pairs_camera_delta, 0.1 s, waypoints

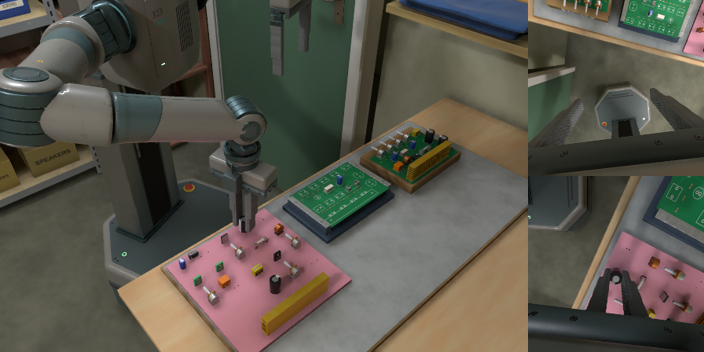R -43 97 994, -1 76 66, 84 36 -40, 20. L 65 -280 1107, 2 77 64, -47 57 -67, 128. Base. Camera 753, -2 -77 -64

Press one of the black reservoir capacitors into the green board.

R: position x=+0 y=-8 z=-6 rotation rx=+0.1 ry=-0.2 rz=+0.3 grip=-20 | L: position x=-1 y=-1 z=+1 rotation rx=-0.1 ry=+0.0 rz=-0.1 | base forward=+1 left=+0 turn_left=+0.0
